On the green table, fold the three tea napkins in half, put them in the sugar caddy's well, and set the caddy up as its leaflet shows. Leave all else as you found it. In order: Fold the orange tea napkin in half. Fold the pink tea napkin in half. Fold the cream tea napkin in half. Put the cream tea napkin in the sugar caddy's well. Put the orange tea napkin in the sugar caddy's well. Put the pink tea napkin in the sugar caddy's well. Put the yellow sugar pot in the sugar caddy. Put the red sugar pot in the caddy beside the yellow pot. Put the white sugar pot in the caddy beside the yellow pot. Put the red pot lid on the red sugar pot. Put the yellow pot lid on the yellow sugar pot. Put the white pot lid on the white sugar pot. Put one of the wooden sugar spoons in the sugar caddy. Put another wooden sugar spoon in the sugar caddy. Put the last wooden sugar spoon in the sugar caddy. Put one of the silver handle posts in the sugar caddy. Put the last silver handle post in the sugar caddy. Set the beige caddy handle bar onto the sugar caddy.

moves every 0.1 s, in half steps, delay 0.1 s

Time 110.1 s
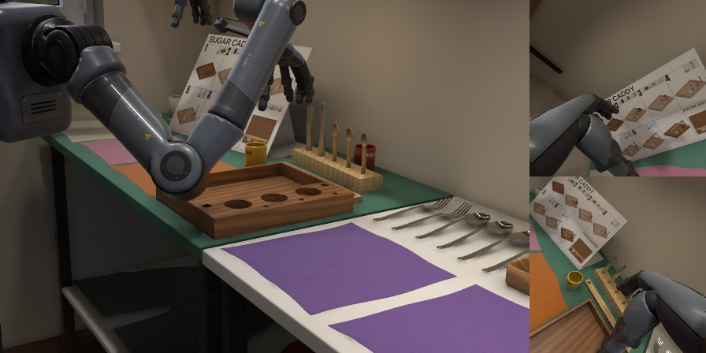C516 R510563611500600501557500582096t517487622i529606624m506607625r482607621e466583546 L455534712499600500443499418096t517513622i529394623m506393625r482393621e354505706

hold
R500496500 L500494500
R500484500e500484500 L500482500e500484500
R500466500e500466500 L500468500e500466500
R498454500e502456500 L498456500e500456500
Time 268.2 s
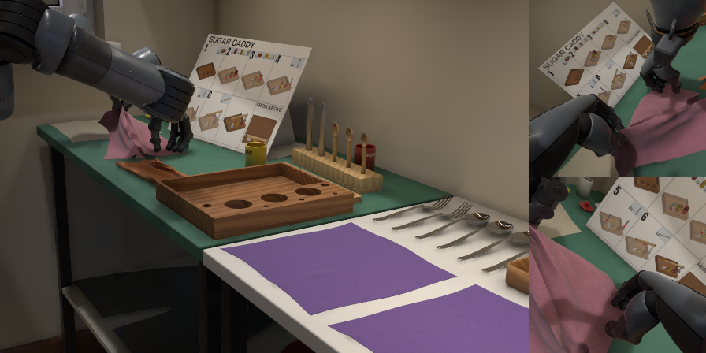C516 R442607687488599488570516570027t517524624i525566624m506569624r485570621e455557586 L407590714499600500407499462000t518457622i525442623m506449625r487449621e296529696

R522506514i501508502
R520506514i501509502
R520506514i501510502m500503501
R520508514i501511502m500503501
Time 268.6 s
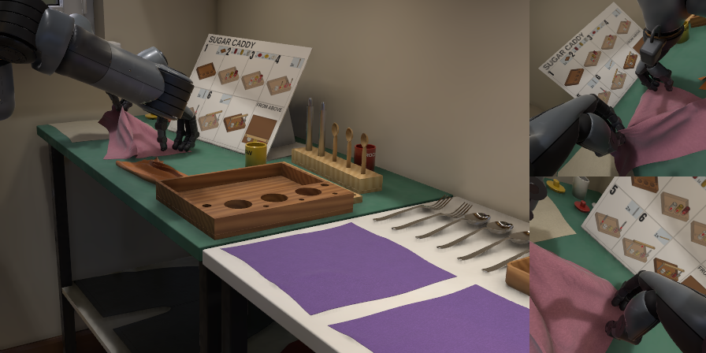C516 R446607690489599489569516570027t517524624i525566624m506569624r485570621e454557588 L407589714499600500407499462000t518457622i525442623m506449625r487449621e296529696

R518508511
R515508509i501512501m500503501
Ri501513501m500503501
R508508501i501513501
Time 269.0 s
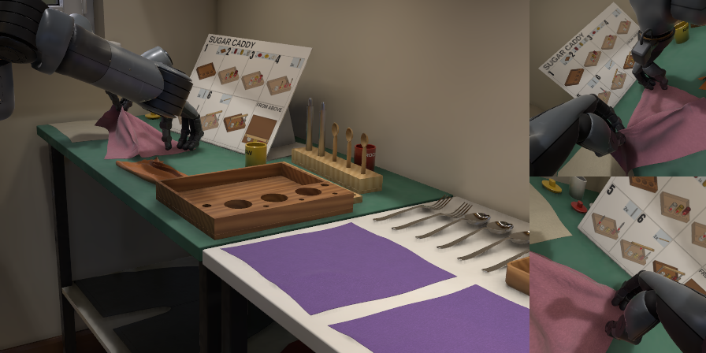C516 R448607692489599489569516570028t517524624i525567624m506569624r485570621e454556590 L407589714499600500407499462000t518457622i525442623m506449625r487449621e296529696

Ri501513502m500504502
R506508501m500504501
hold
hold
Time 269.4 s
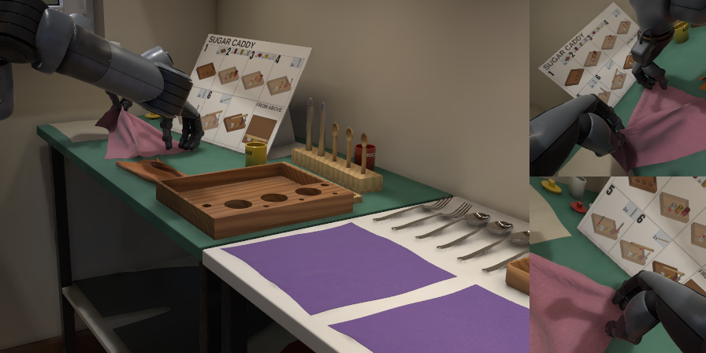C516 R448606692489599489569516570030t517524624i526570625m506571625r485570621e454556590 L407589714499600500407499462000t518457622i525442623m506449625r487449621e296529696

hold
Ri501511501
R506508501
R506502501m500502501
R504494501
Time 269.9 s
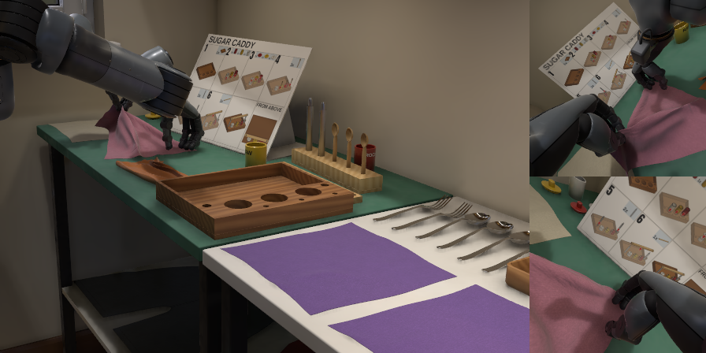C516 R448606692489599489569516570030t517524624i526570625m506571625r485570621e454556590 L407589714499600500407499462000t518457622i525442623m506449625r487449621e296529696

R498482498
R489474492i500504501m500498500
R473480483i500495500m500498499
R460490476i499491499m500498499
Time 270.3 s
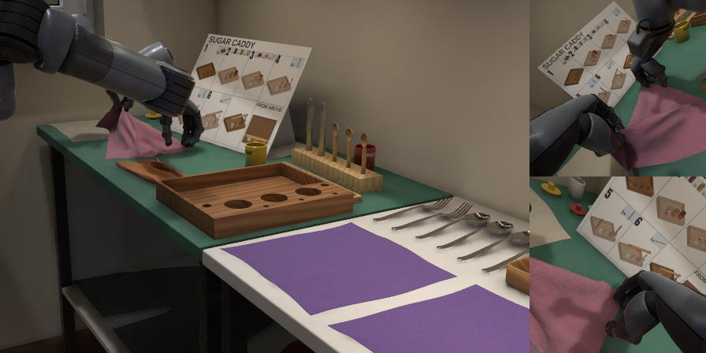C516 R448603692488599488570516570036t517524624i527581626m506572626r485570621e454555589 L408590714499600500407499462000t518457622i525442623m506449625r487449621e296529696

R456496476i499491499
R456498476498500502500
R456498474
R456496474e501504492
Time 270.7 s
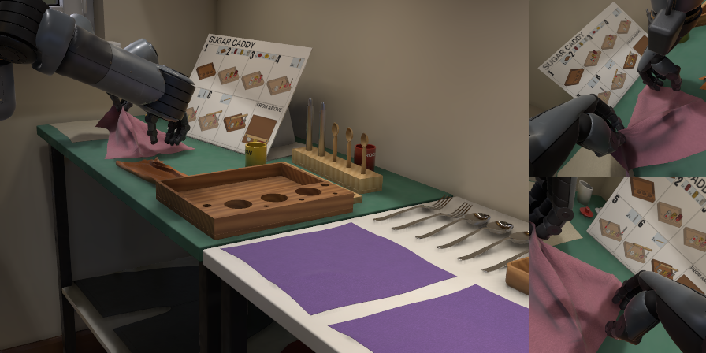C516 R439602686488599488570517570031t517524624i526571625m506571625r485570621e455557587 L408590714499600500407499462000t518457622i525442623m506449625r487449621e296529696

R456496474e501504494
R456496476e499508496
R456498476e496510497
R461502479e494510497
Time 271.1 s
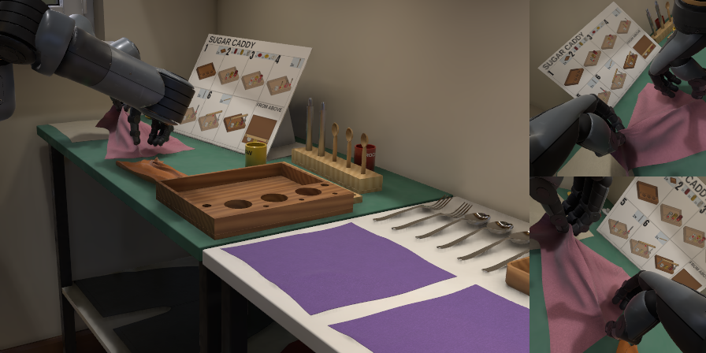C516 R429601681488599488570517570030t517524624i526570625m506571625r485570621e455559586 L408590714499600500407499462000t518457622i525442623m506449625r487449621e296529696

R474516485e494510497
R485528491
R494528497
R500520500
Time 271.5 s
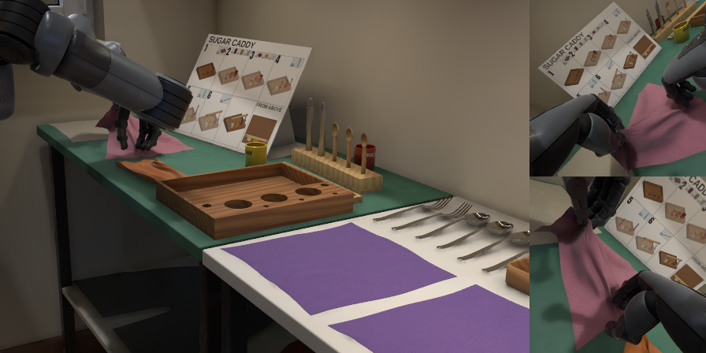C516 R423604677488599487570517570030t517524624i526570625m506571625r485570621e454561585 L408590714499600500407499462000t518457622i525442623m506449625r487449621e296529696

hold
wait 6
R500504498
Ri500500499
hold
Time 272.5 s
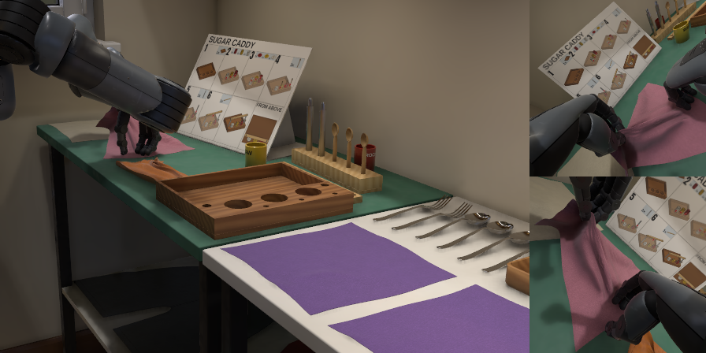C516 R423607677488599488570517570030t517524624i526570624m506571625r485570621e453562584 L408590714499600500407499462000t518457622i525442623m506449625r487449621e296529696

R500502500
hold
hold
R498502498i500500501
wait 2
R500504500
